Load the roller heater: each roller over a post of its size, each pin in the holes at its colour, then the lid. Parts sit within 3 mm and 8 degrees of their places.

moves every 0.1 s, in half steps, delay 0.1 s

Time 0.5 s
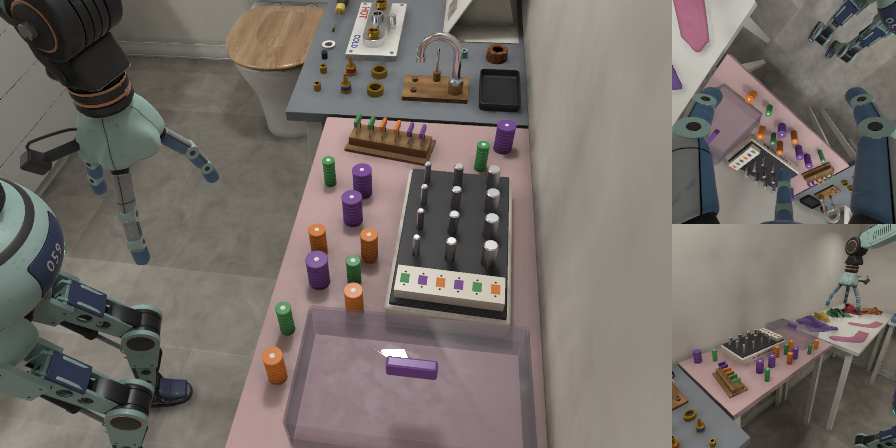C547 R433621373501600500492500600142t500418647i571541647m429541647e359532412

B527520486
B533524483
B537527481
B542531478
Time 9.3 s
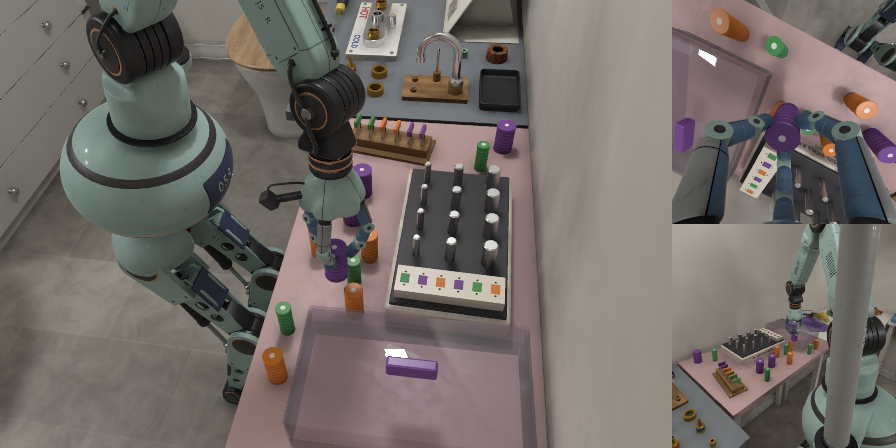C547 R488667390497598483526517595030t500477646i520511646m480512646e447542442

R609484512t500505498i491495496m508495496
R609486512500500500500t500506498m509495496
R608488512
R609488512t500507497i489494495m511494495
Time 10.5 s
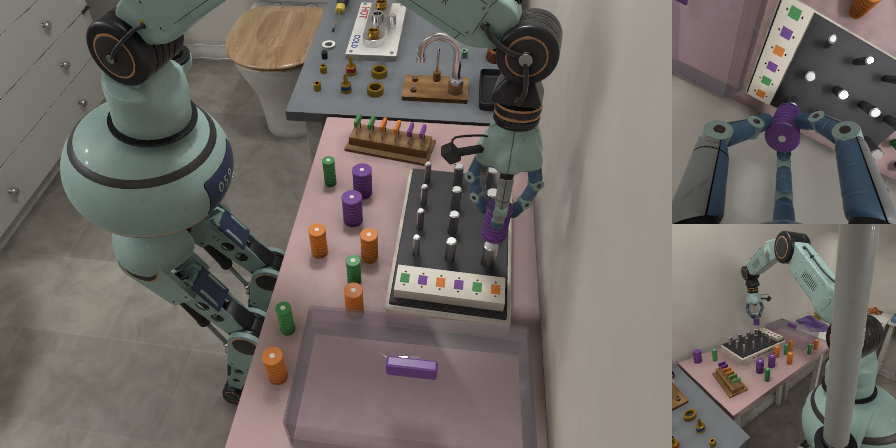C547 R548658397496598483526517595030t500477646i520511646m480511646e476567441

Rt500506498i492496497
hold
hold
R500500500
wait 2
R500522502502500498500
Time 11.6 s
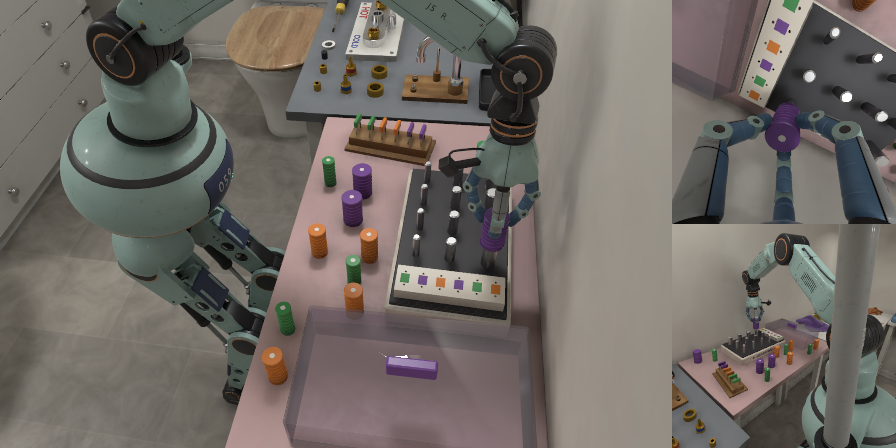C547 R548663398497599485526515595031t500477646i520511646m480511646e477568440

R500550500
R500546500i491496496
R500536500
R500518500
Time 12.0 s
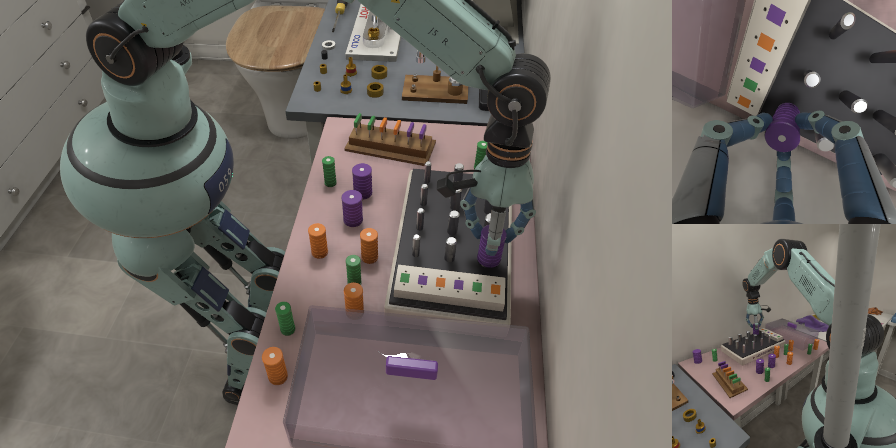C547 R548674397498599486526514595031t500477646i520511646m480511646e479573439

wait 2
Rt500505498i493497497m507496497
R500498500t500502499i498499499m502499499
Rt500499500i501500500m499501500
Rt500497500i503501500m497501500
Rt500495500i504502500m496502500
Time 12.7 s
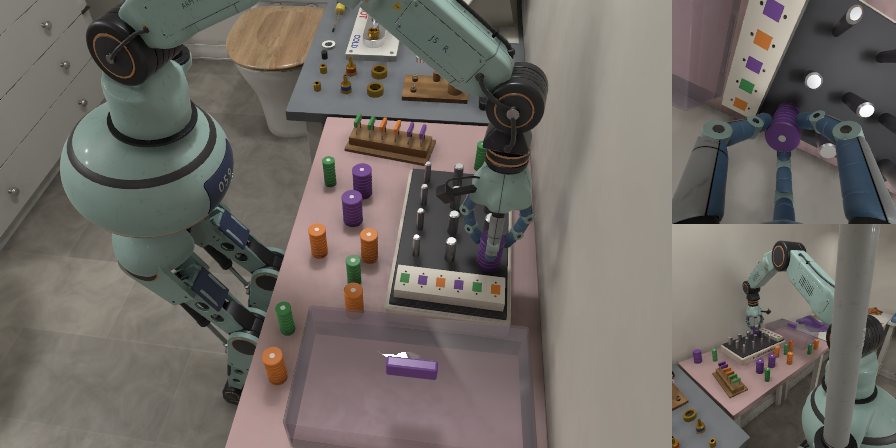C547 R548676397498599486526514595033t500476646i521512646m479512646e480573439

Rt500493500i506504500m494503500
hold
R498490500
R500460500m499501500
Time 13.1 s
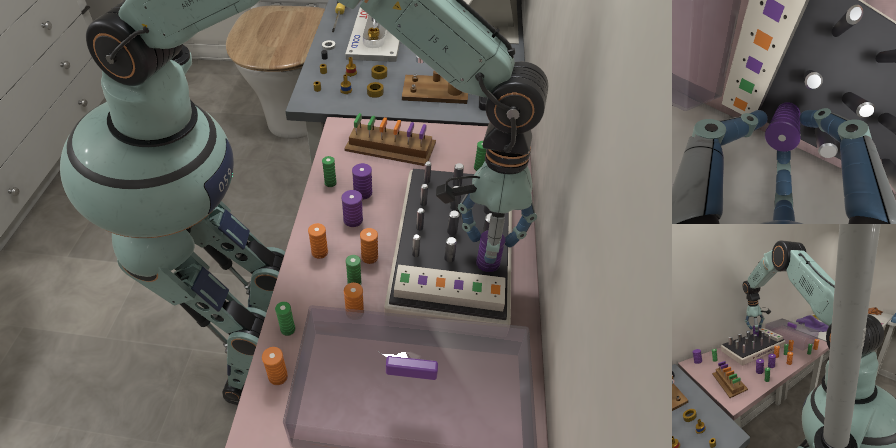C547 R548676397498599486526514595044t500470646i526515646m474514646e480573439

R493434505
R477420516
R454430533502500500500
R433474548504500501500
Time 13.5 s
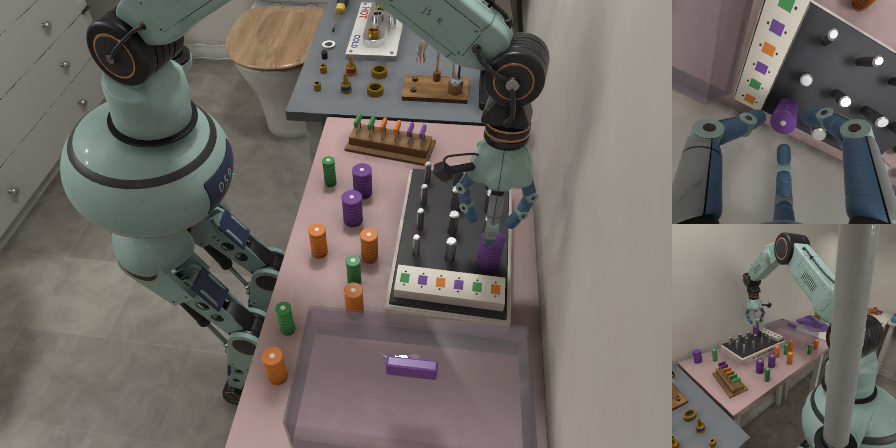C547 R546664399498599485526515595048t500468646i528516646m472516646e475565441

R417510557506500501500
R415528561508500499500
R413532562508500499500
R413534560508500501500
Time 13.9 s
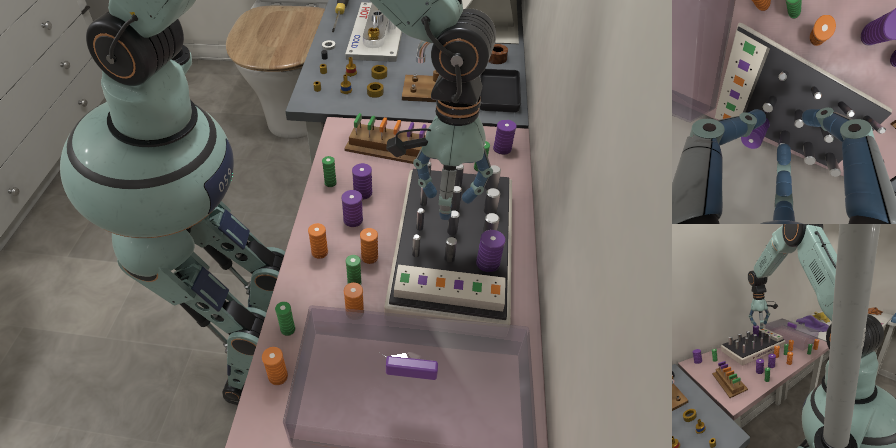C547 R529663411499599489526511596048t500468646i528516646m472516646e464552447

R413536562508500501500
R413536560508500499500
R413534560508500499500
R417534557508500499500
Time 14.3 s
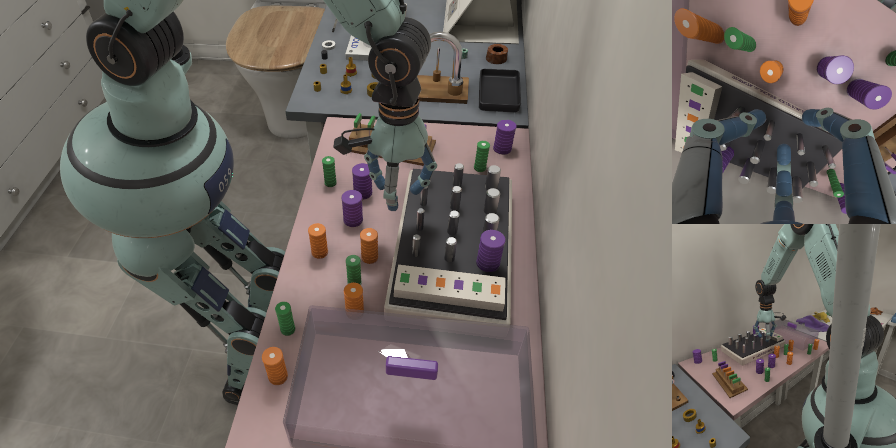C547 R510671424500600494527505596048t500468646i528516646m472516646e456544452

R427530551508500501500
R450520534506500501500
R473512518
R488506508
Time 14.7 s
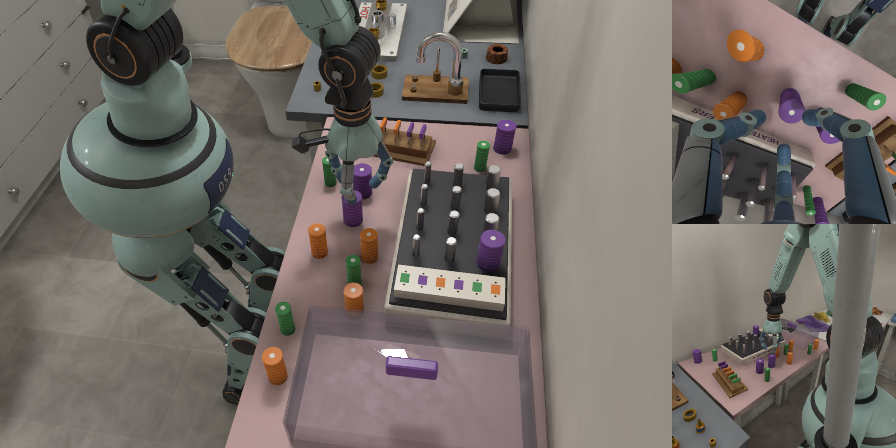C547 R494677435500600499527501596048t500468646i528516646m472516646e452541454

hold
hold
hold
hold
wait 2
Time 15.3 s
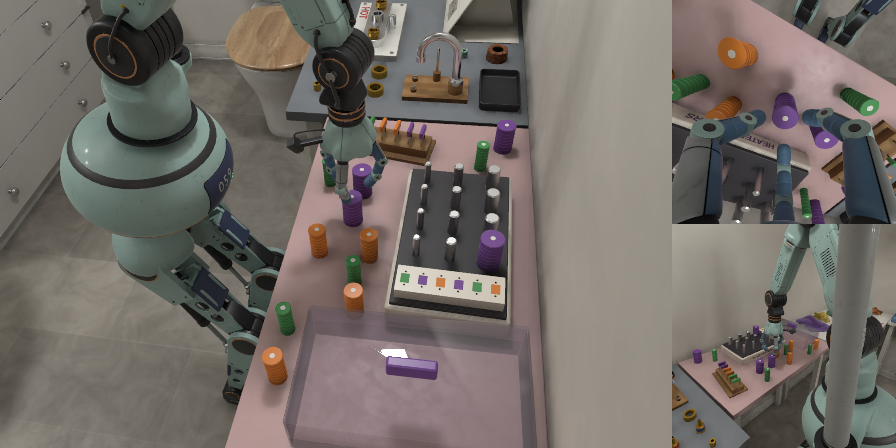C547 R493678436500600500527500596048t500468646i528516646m472516646e452541455

R502500500
hold
hold
R500522500t500501500i499499500m502499500
R498544502t500503500i496498500m504498500
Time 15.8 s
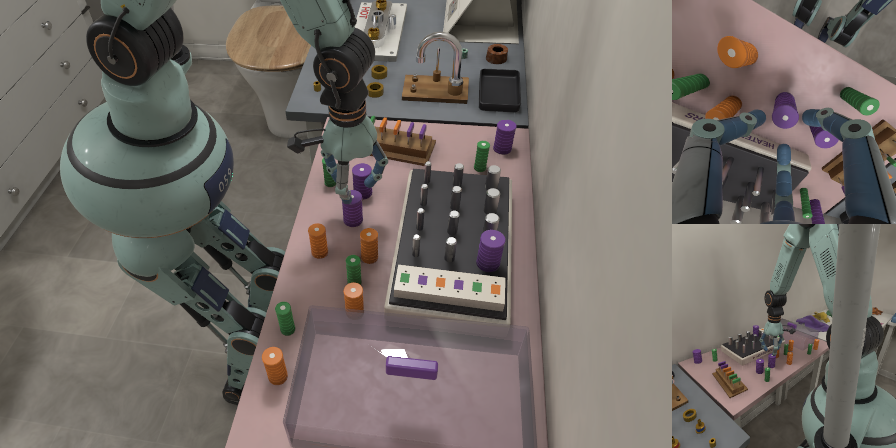C547 R493678436500600500527500596048t500468646i528516646m473516646e452541455

R500550502
R500540502t500503500i496498500m504498500
R500526500t500503500i496498500m504498500
R500512500t500503500i496498500m504498500
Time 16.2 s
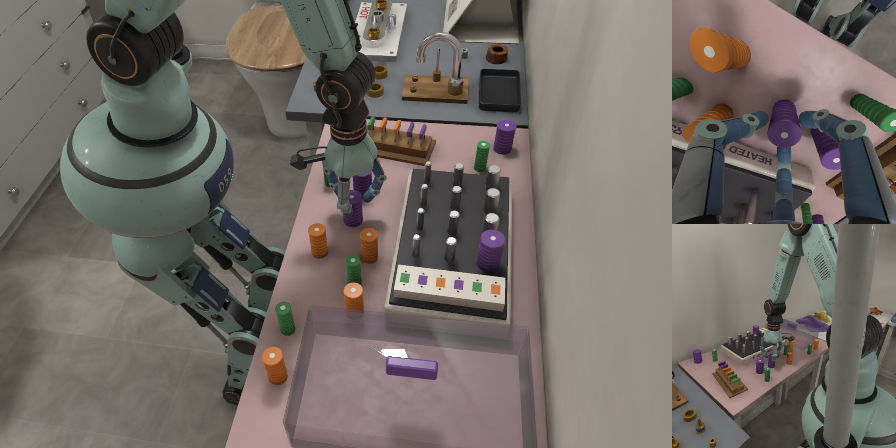C547 R493688436500600500526500596039t500472646i524514646m477513646e459546452

Rt500503501i496498500m504498500
Rt500503501i496498500m504498500
Rt500504500i501500500m499500500
Rt500501500i499499500m501499500
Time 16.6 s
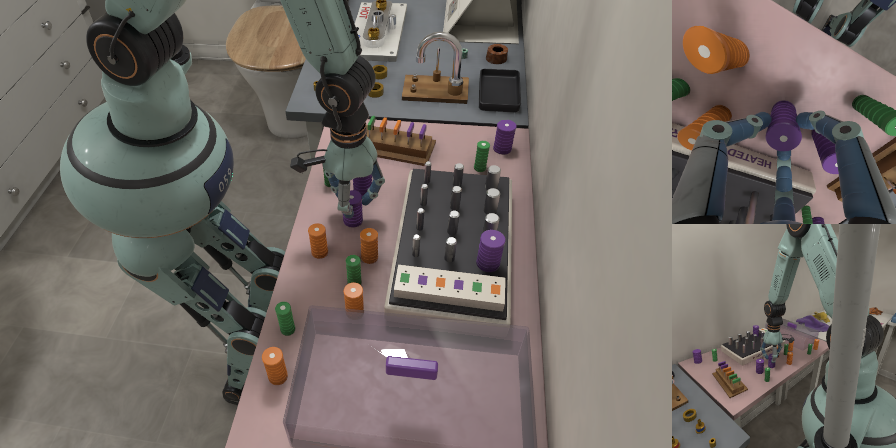C547 R493689436500600500527500596033t500475647i521512647m480512647e460547451

R500494498t500504498i494496497m506496497
R511468496t500508497i488493495m512493495
R524440490500502500500t500511496i485492493m515492493
R548428480500514500500
R568432471500526500500t500510496
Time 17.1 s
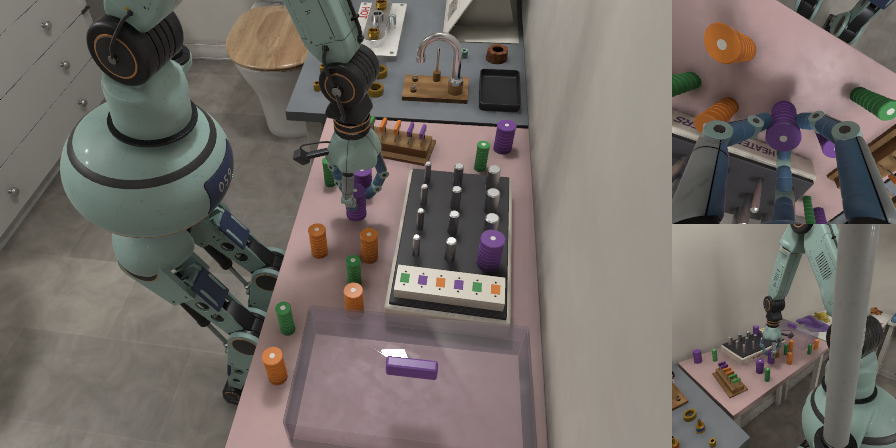C547 R496682435500600500527500596030t500476646i520511646m481511646e456544453

R581432465500532500500
R585434464500534500500
R586446462500534500500
R592456459500534500500
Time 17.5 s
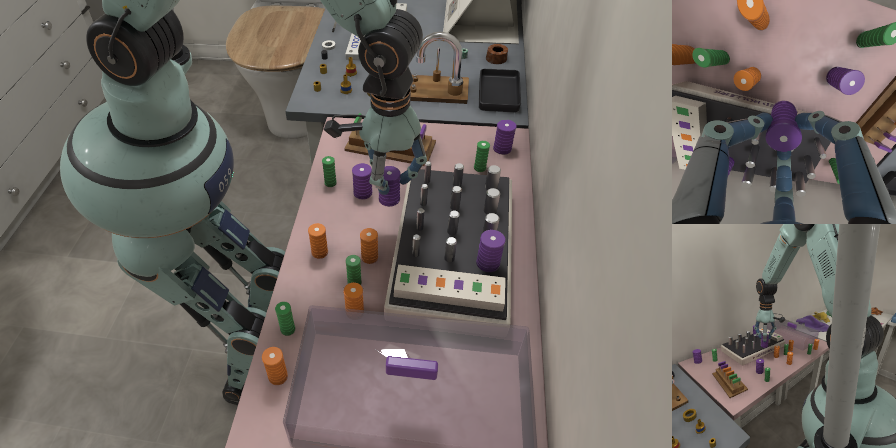C547 R512667428500600500548500588030t500477646i520512646m481511646e455543453

R598470458500534500500
R600482458500534500500
R601488456500534498500
R596490459498532498500
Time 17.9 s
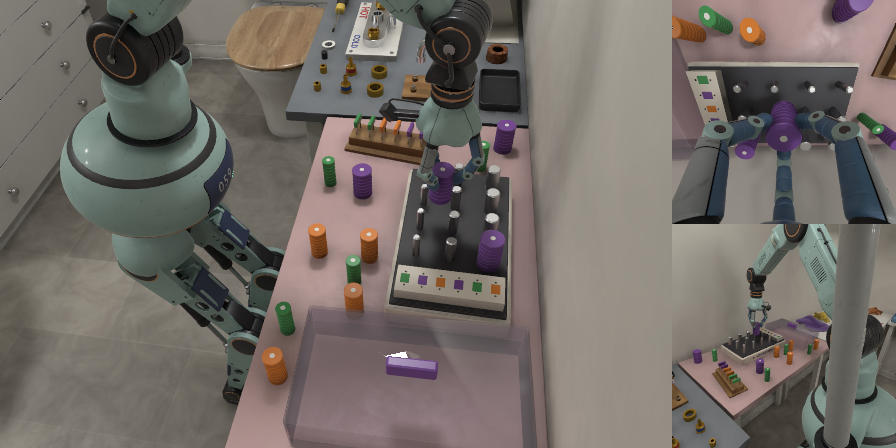C547 R533659419499600500569501572030t500477646i520512646m481511646e465552448

R576492468498526498500
R552496478498518498500
R526498488
hold
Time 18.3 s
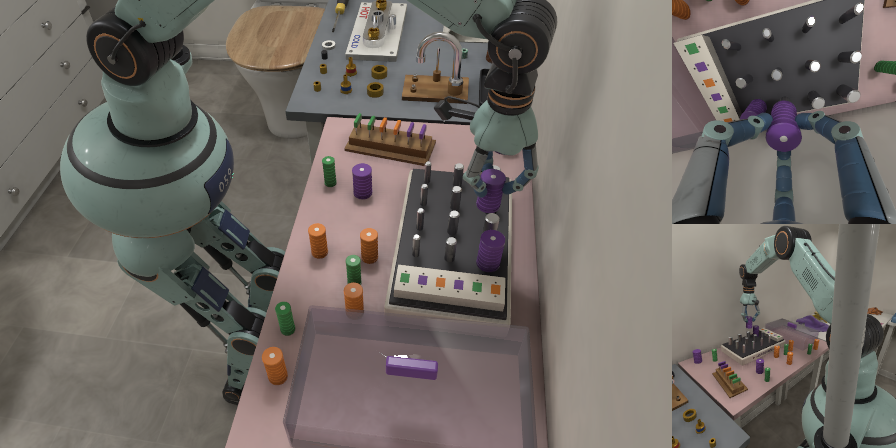C547 R550658412499600500582501557030t500477646i520512646m481511646e475564444

hold
hold
hold
hold
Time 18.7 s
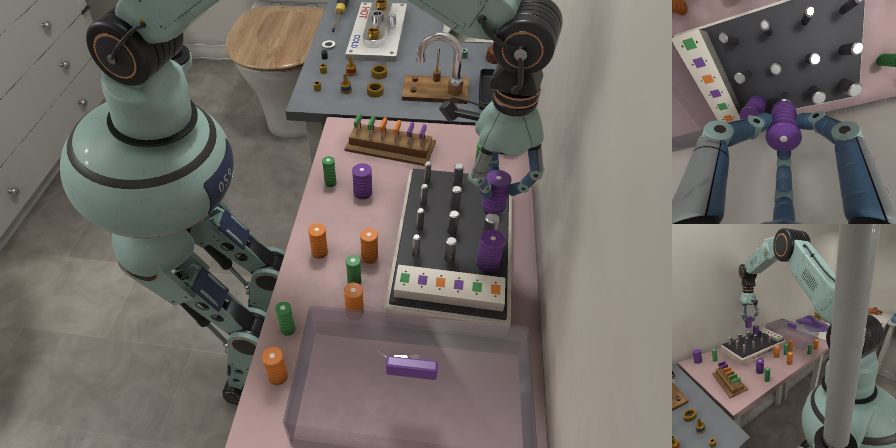C547 R551658412500600500582500557030t500477646i520512646m481511646e475565443

hold
R502522500
R504542501
R504542501
R502532500
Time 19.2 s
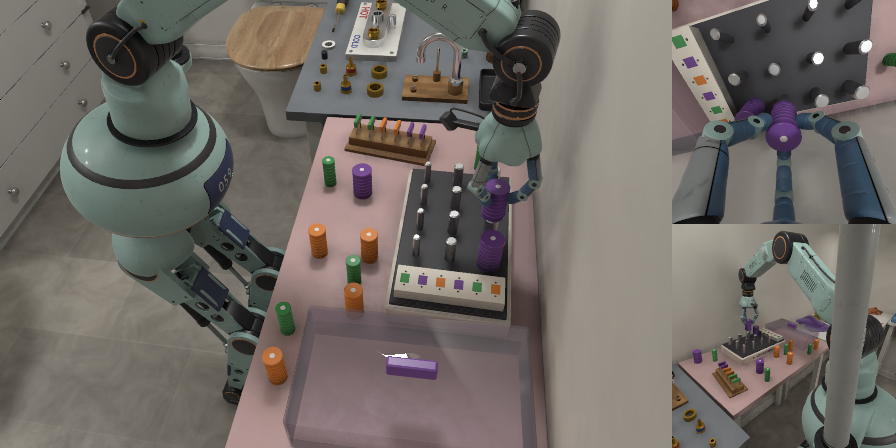C547 R551664412500600500582500557030t500477646i520512646m481511646e477567443

R500540502
R500552500
R500548500
R500534500
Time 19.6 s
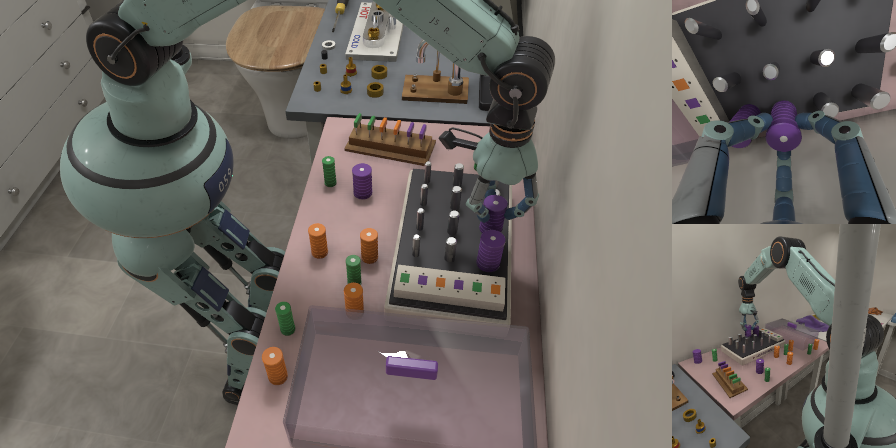C547 R551673412500600500582500557030t500477646i520512646m481511646e479571442

R500516500500500500500
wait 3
Rt500505498i493497497m507497497
Rt500501500i499500500m501500500
Rt500498500i502501500m498501500
Rt500496500i503502500m496502500
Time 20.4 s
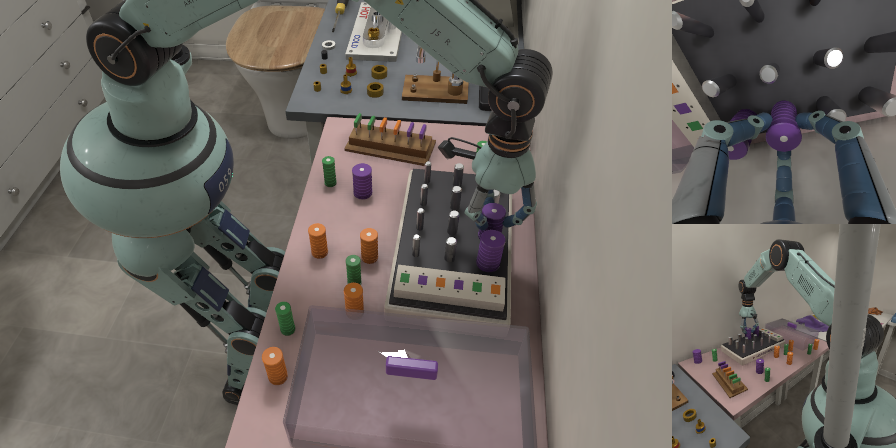C547 R551676412500600500582500557032t500476647i521512646m480512647e480573442

Rt500492500i506504500m492504500
Ri506503500
Rt500496500i504502500
R500490500
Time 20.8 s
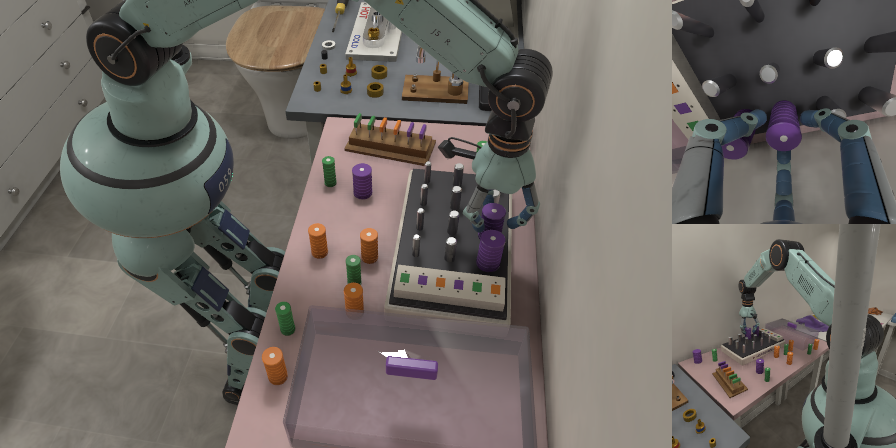C547 R551676412500600500582500557047t500468647i527515646m473515647e480573442

R498460502
R490436509
R465434527
R444452545
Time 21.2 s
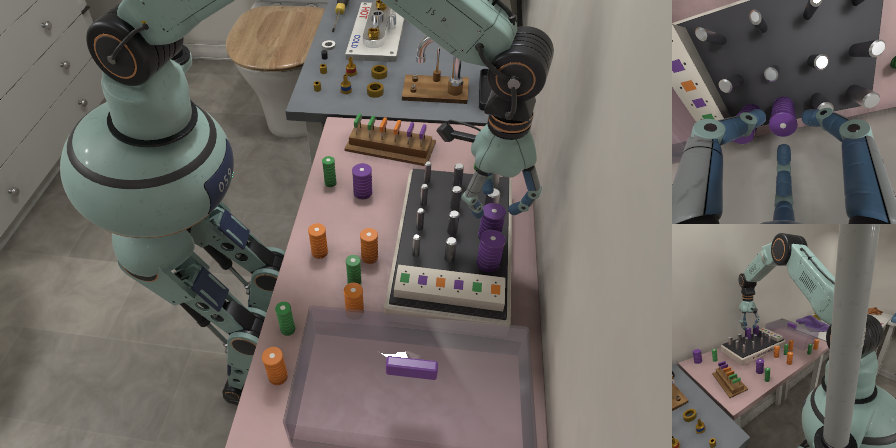C547 R550667413500600499582500557048t500468647i527516646m472516647e478568443

R427486561
R418516565
R416528567
R415530569
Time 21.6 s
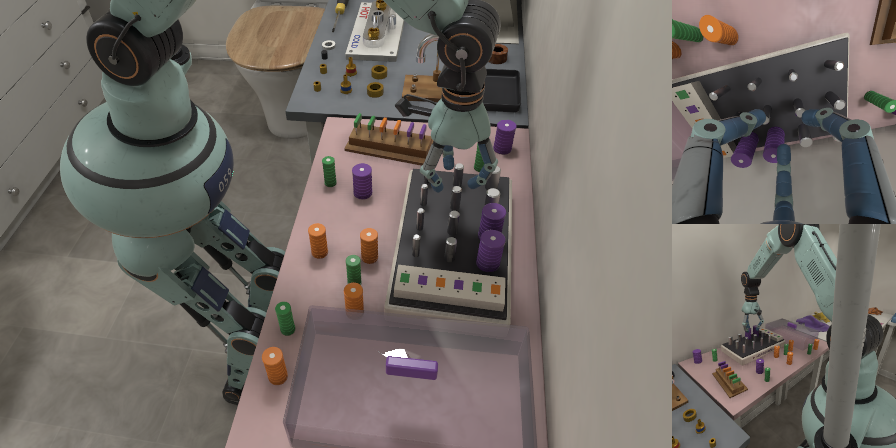C547 R533665426500600499582500557048t500468647i527516646m472516647e467554450

R414530569
R416528565
R418528565
R420528566
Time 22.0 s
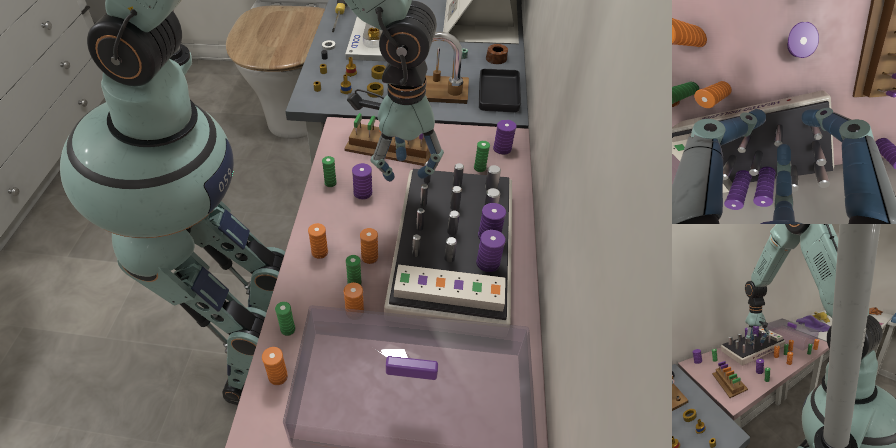C547 R515672441500600499582500557048t500468647i527516646m472516647e459545456

R423528562
R435524552
R460514532
R481508515
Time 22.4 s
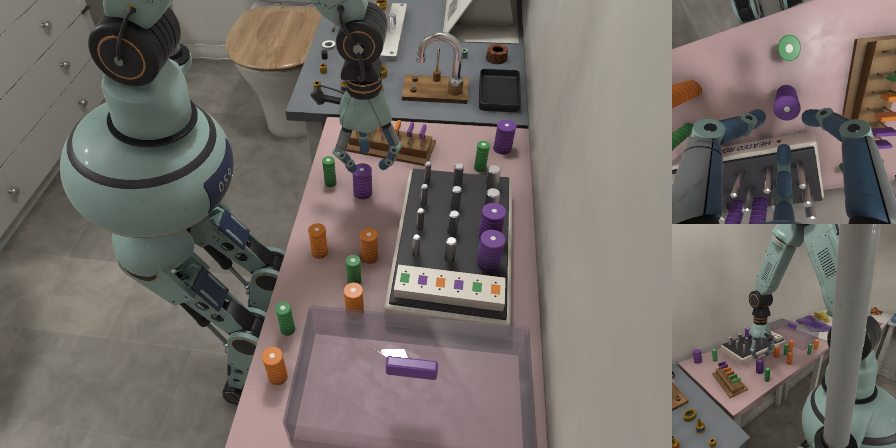C547 R499677453500600499582500557048t500468647i527516646m472516647e454541462

hold
hold
hold
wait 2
R498522502t500505500i496498500m505498500
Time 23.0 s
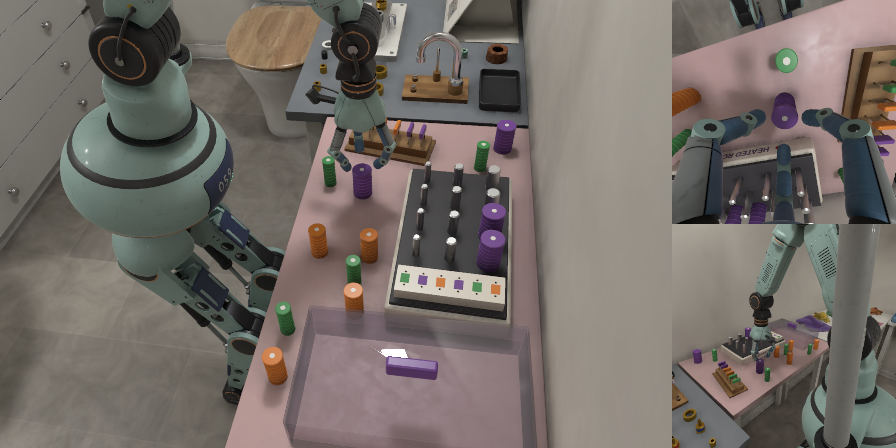C547 R498678454500600500582500557048t500468647i527516646m472516647e454541462

R496544501
R498548502t500505500i496498500m505497500
R500540500t500505500i496498500m504497500
R500526500t500505500i496498500m504497500
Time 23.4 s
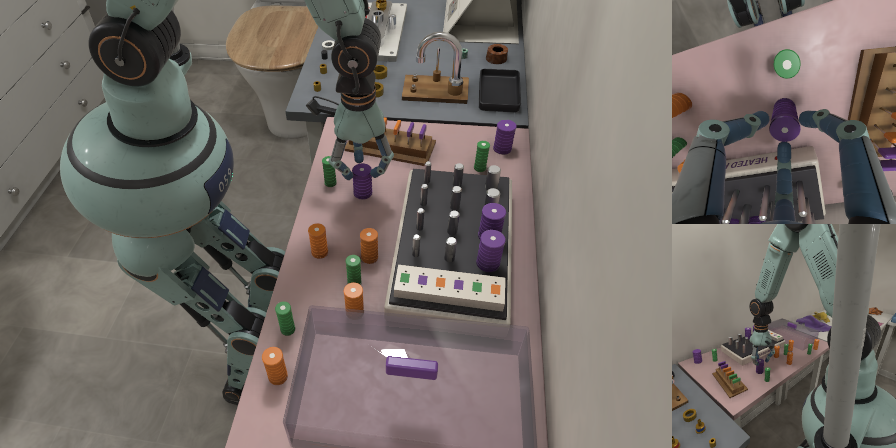C547 R498685455500600500582501557039t500473647i524514646m476514647e459545461

R500510500t500505500i496497500m505497500
Rt500502500i496497500m505497500
Rt500503498i496497498m505497497
Rt500508497i491494496m510494495
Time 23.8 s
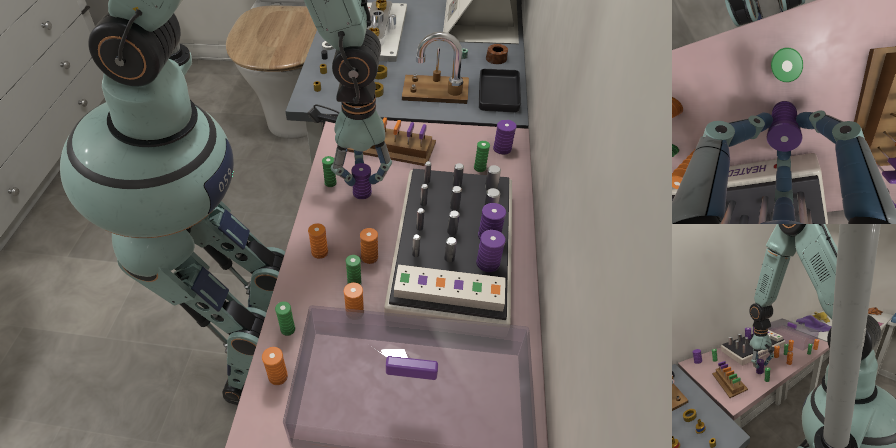C547 R498689455500600500582500557032t500477647i521512647m479512648e462547461

Rt500512495i486492493m514492493
R502496498
R509468495t500510496
R522440489i487493494
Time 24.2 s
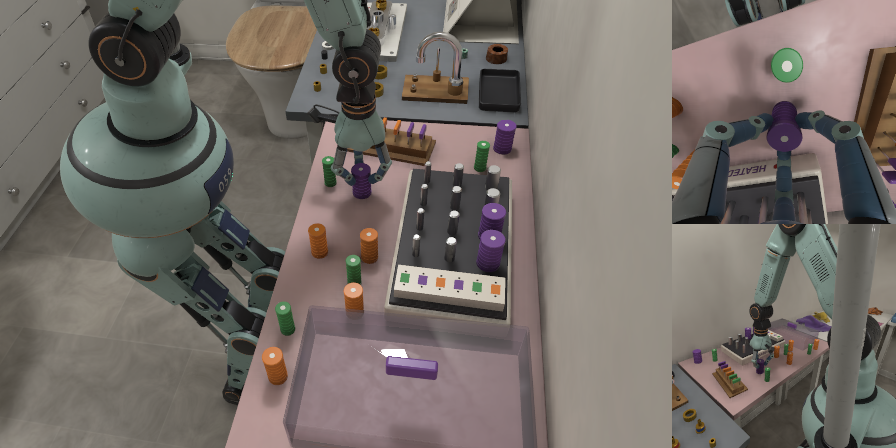C547 R498688455500600500582500557030t500478646i521511646m480512646e462547461

R544426477
R566426466
R577430462
R580434461
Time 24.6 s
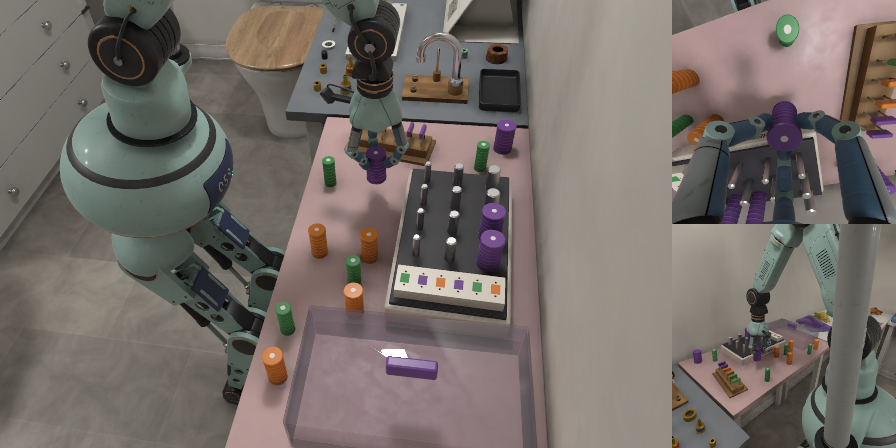C547 R507674450500600500582500557030t500478646i521511646m480511646e455542461

R584444457
R591456454
R593474451
R598486449
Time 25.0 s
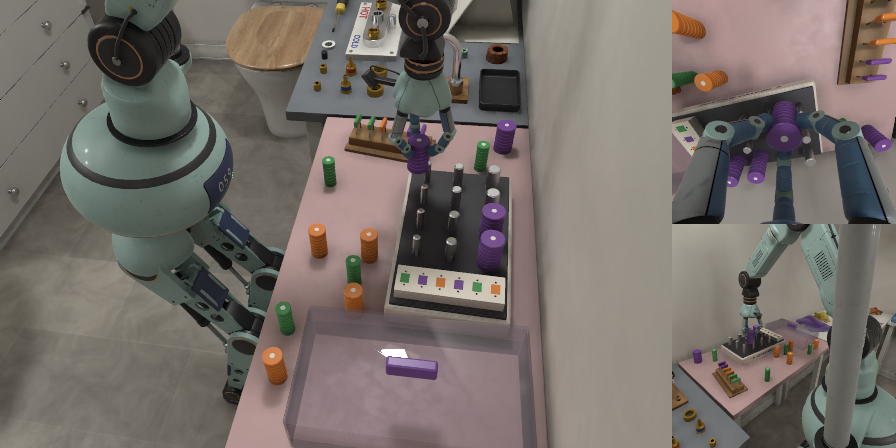C547 R525661441499600500582500557030t500478646i521511646m480511646e459545458

R600490450
R593492453
R575494462
R551496474
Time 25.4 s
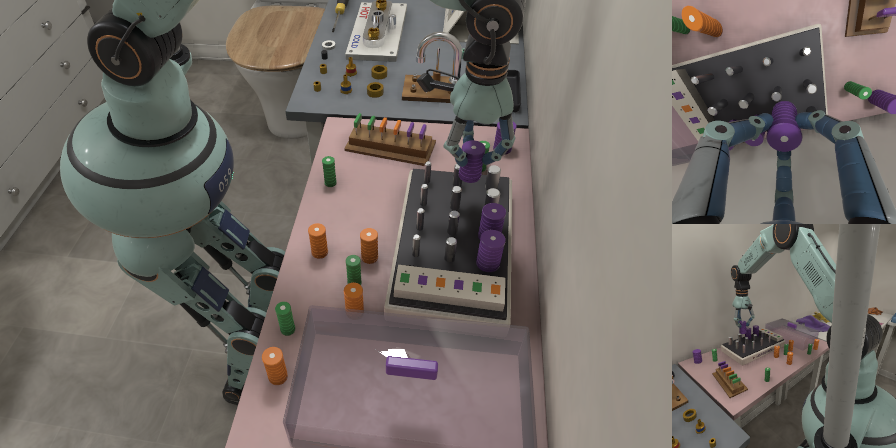C547 R546658430499600500582501557030t500478646i521511646m480511646e472558452

R526498488
Ri486494494m512491494
R500500500
hold
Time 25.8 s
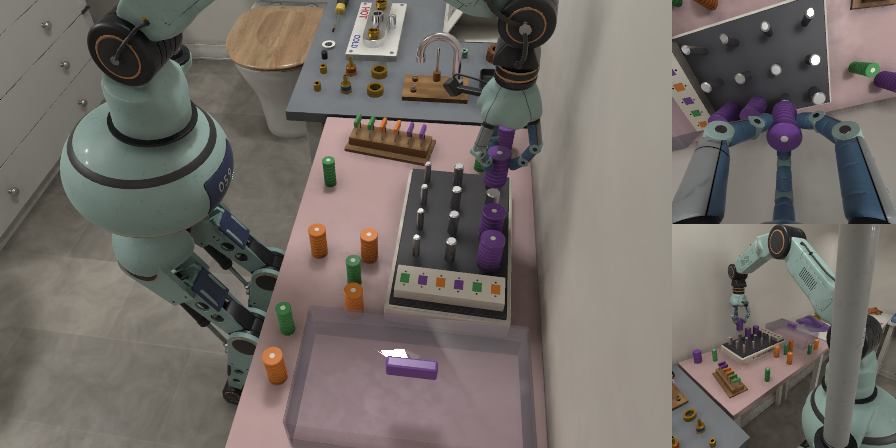C547 R554658427499600500582501557030t500478646i520512646m480511646e476563450

hold
hold
hold
R502520500
R504540501
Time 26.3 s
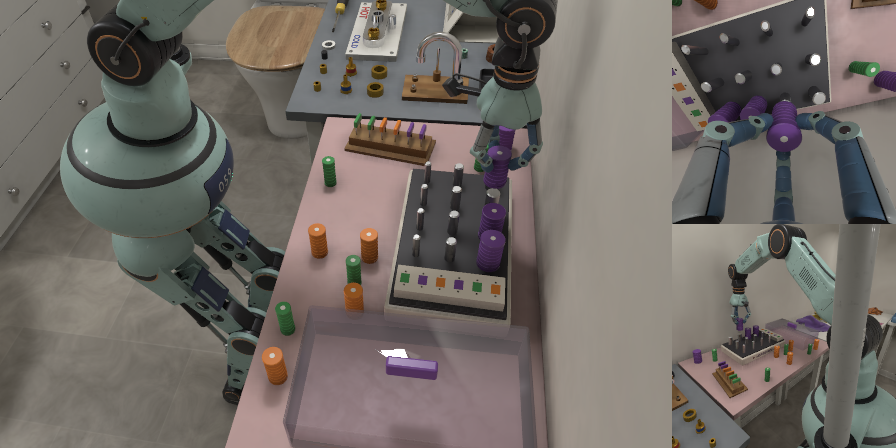C547 R553658427500600500582500557030t500477646i520512646m480511646e476563450

R504542501
R500534500
R498540500i488492494m513493494
R500550500
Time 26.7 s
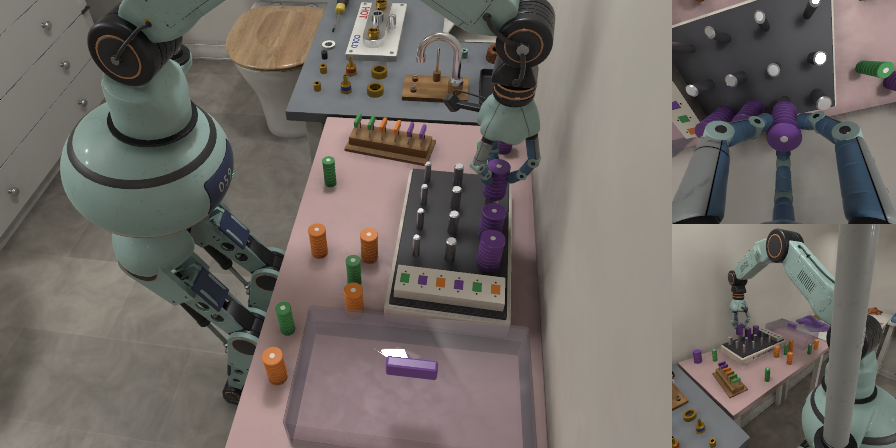C547 R554666427500600500582500557030t500477646i520512646m480511646e479567449

R502546500
R500534500
R498518500
hold
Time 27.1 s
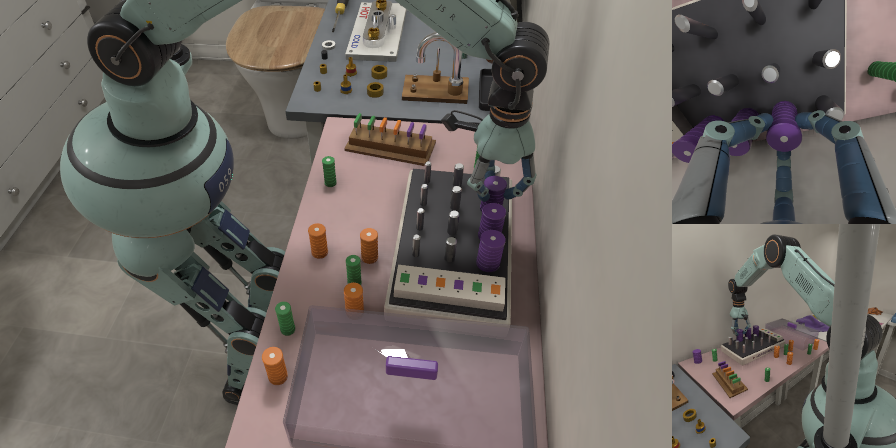C547 R554675427500600500582500557030t500477646i520511646m480511646e481571449

hold
Rt500508497i490495496m509494496
R500498500t500503499i496498499m503498499
Rt500499500i501500500m499501500
Rt500497500i503501500m497502500
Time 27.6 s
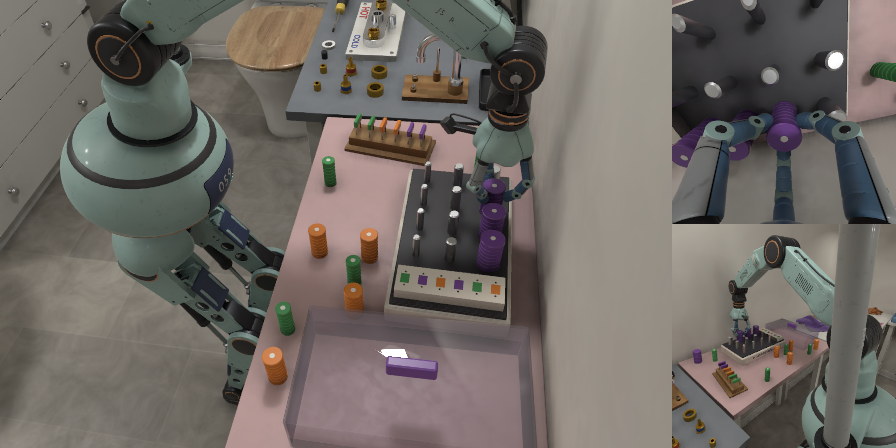C547 R554676427500600500582500557031t500477646i521512646m480511647e481571449

Rt500495500i504502500m496502500
Rt500492500i507504500m493504500
Rt500494500i505503500m495503500
R500490500
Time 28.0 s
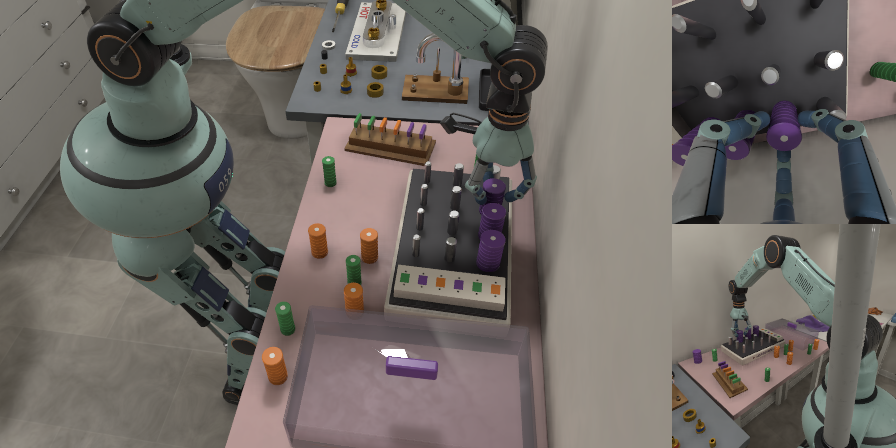C547 R554676427500600500582500557041t500471647i525514647m475514647e481571449

R500460500
R503434509
R511428532500504500500
R516442551500514498500
